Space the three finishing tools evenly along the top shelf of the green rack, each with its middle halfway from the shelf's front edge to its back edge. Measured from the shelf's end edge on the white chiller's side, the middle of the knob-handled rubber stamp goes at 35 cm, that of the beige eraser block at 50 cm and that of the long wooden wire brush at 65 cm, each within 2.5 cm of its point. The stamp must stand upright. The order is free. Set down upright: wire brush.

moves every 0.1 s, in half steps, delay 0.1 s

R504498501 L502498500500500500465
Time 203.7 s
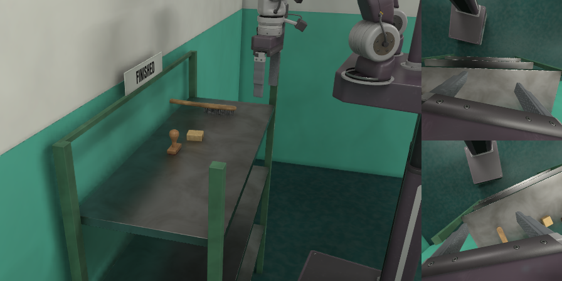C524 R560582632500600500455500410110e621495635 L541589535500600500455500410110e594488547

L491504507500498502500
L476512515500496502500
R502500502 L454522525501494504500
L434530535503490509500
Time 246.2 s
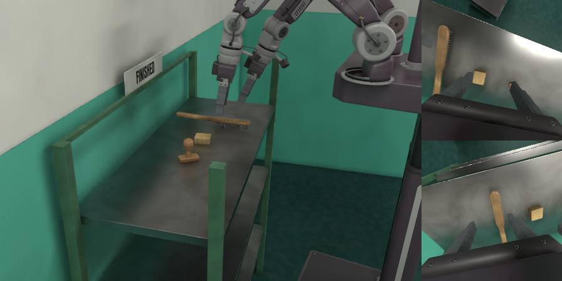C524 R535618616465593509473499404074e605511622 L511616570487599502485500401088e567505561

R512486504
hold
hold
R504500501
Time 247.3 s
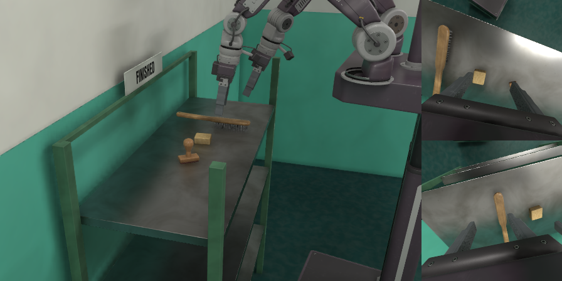C524 R537616616466594509474500404074e606509622 L511616570487599502485500401088e567505561

hold
hold
hold
hold
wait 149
done
